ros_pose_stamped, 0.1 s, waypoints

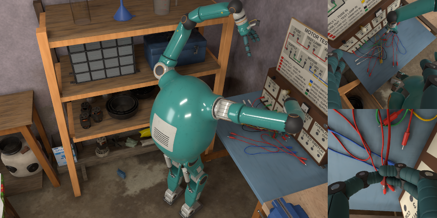R 359 -469 103, 2 -13 -99, 98 -21 5, 0, tips 0 -7 129, 12 3 126, -12 14 135. L 283 -174 612, 26 -46 -85, -93 -34 -11, 126, tips 0 75 145, 12 -74 147, -12 -74 147. Base. Camera -994 -806 1350, 53 54 -66, 71 -70 0
right_pose: {position: {x: 0.3590, y: -0.4688, z: 0.1033}, orientation: {x: 0.778, y: 0.625, z: -0.030, w: 0.057}}
right_gripper: {position: 0.0000}
right_thumb: {thumb_x: 0.0000, thumb_y: -0.0073, thumb_z: 0.1286}
right_index: {index_x: 0.0115, index_y: 0.0031, index_z: 0.1260}
right_middle: {middle_x: -0.0115, middle_y: 0.0137, middle_z: 0.1348}
left_pose: {position: {x: 0.2835, y: -0.1739, z: 0.6121}, orientation: {x: 0.779, y: -0.564, z: 0.250, w: 0.111}}
left_gripper: {position: 0.1261}
left_thumb: {thumb_x: 0.0000, thumb_y: 0.0751, thumb_z: 0.1454}
left_index: {index_x: 0.0115, index_y: -0.0741, index_z: 0.1465}
left_middle: {middle_x: -0.0115, middle_y: -0.0741, middle_z: 0.1465}
base: {forward: 0.0000, left: 0.0000, turn_left: 0.000}

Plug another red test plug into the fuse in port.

right_pose: {position: {x: 0.3589, y: -0.4691, z: 0.1033}, orientation: {x: 0.775, y: 0.629, z: -0.029, w: 0.058}}
right_thumb: {thumb_x: 0.0000, thumb_y: 0.0039, thumb_z: 0.1223}
right_index: {index_x: 0.0115, index_y: 0.0014, index_z: 0.1249}
right_middle: {middle_x: -0.0115, middle_y: -0.0123, middle_z: 0.1138}
left_pose: {position: {x: 0.2840, y: -0.1737, z: 0.6123}, orientation: {x: 0.779, y: -0.564, z: 0.250, w: 0.111}}
base: {forward: 0.0000, left: 0.0002, turn_left: 0.001}
